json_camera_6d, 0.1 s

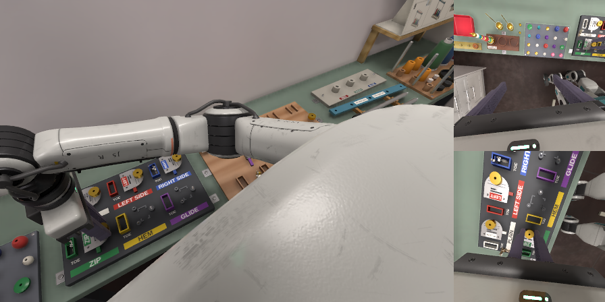R -273 167 475, -1 62 79, 58 64 -50, 24. L -505 240 74, 0 61 79, 74 -53 41, 128. Base. Head -42 52. Camera 510, 0 -61 -79
{"right": {"position": [-0.273, 0.167, 0.475], "rotation": [0.813, -0.454, 0.364, 0.582, 0.644, -0.497], "gripper": 0.024}, "left": {"position": [-0.505, 0.240, 0.074], "rotation": [-0.672, -0.585, 0.454, 0.740, -0.531, 0.413], "gripper": 0.128}, "base": [0.000, 0.000, 0.000], "head": [-0.735, 0.909]}

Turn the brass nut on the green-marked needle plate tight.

{"right": {"position": [-0.273, 0.167, 0.474], "rotation": [0.814, -0.453, 0.364, 0.581, 0.644, -0.498], "gripper": 0.039}, "left": {"position": [-0.505, 0.240, 0.074], "rotation": [-0.672, -0.585, 0.454, 0.740, -0.531, 0.413], "gripper": 0.128}, "base": [0.000, 0.000, 0.000], "head": [-0.735, 0.909]}
